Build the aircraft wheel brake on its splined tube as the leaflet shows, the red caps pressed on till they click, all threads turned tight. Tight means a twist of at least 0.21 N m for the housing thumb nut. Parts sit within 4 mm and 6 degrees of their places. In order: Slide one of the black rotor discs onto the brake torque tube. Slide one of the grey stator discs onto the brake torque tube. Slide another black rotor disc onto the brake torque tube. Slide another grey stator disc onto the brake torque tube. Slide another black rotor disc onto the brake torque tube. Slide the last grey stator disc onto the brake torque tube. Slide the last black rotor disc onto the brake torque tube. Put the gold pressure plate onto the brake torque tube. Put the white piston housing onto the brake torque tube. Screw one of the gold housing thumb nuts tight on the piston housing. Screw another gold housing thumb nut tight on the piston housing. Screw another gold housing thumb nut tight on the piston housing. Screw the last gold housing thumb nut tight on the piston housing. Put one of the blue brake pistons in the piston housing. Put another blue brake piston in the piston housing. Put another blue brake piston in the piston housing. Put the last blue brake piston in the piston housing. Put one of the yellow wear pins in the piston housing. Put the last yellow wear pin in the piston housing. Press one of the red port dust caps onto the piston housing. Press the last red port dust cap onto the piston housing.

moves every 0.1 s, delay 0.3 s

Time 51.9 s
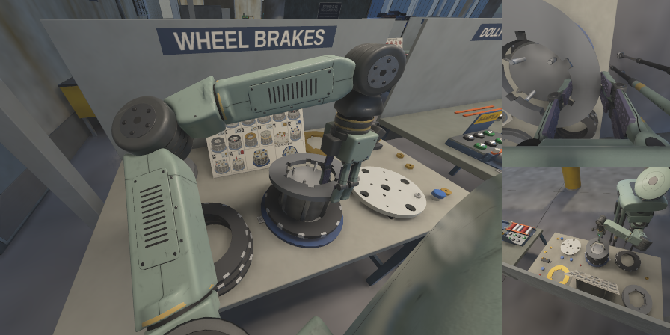C540 R548578325502600494530494405046e460538318 E466540

R500500499e500496498
Re500496498
hold
hold
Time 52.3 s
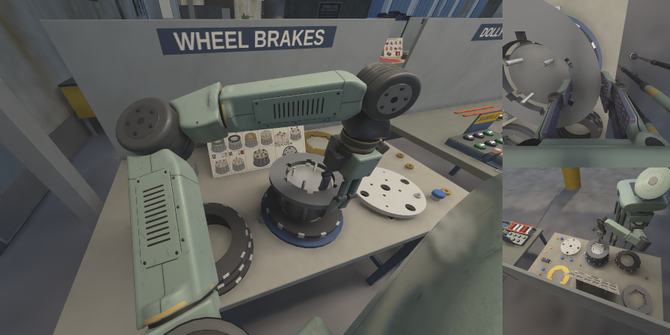C540 R548583324499600504530504405046e460539319 E466540

R500500499504500501500
R500502499505500502500
R500503499505500502500e502500501
R500502500504500501500
